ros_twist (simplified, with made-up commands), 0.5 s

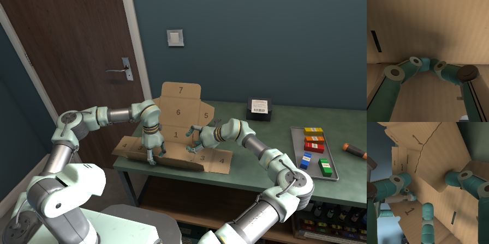R 590 -80 888, 19 81 -56, -39 -46 -80, 52, tips 0 -34 147, 30 17 147, -29 17 147. L 495 64 839, -15 -1 -99, 52 -85 -7, 3, tips 0 9 146, 7 1 147, -11 -7 146. Base. Camera -129 -316 1580, 74 27 -61, 28 -96 -9

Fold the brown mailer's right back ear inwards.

right_twist: {linear: {x: -0.006, y: -0.046, z: 0.004}, angular: {x: -0.01, y: 0.01, z: 0.00}}
right_gripper: {position: 0.051}
right_thumb: {thumb_x: 0.000, thumb_y: 0.000, thumb_z: 0.000}
right_index: {index_x: 0.000, index_y: 0.000, index_z: 0.000}
right_middle: {middle_x: 0.000, middle_y: 0.000, middle_z: 0.000}
left_twist: {linear: {x: 0.000, y: 0.001, z: 0.000}, angular: {x: 0.00, y: 0.00, z: 0.00}}
left_gripper: {position: 0.000}
left_thumb: {thumb_x: 0.000, thumb_y: 0.000, thumb_z: 0.000}
left_index: {index_x: 0.000, index_y: 0.000, index_z: 0.000}
left_middle: {middle_x: 0.000, middle_y: 0.000, middle_z: 0.000}
cmd_vel: {linear: {x: 0.000, y: 0.000}, angular: {z: 0.000}}
